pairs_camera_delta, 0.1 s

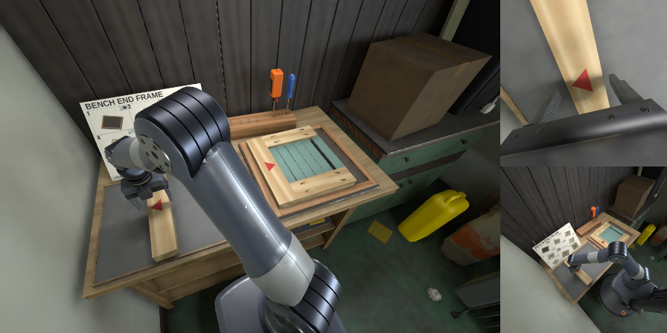R -310 114 703, 0 66 75, 93 -28 24, 87. Base. Head -20 49. Camera 680, 0 -66 -75

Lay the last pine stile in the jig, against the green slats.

position x=+0 y=-1 z=+0 rotation rx=+0.0 ry=-0.1 rz=+0.0 | base forward=+0 left=+0 turn_left=+0.0 | head pan=+0.1 tilt=-0.1
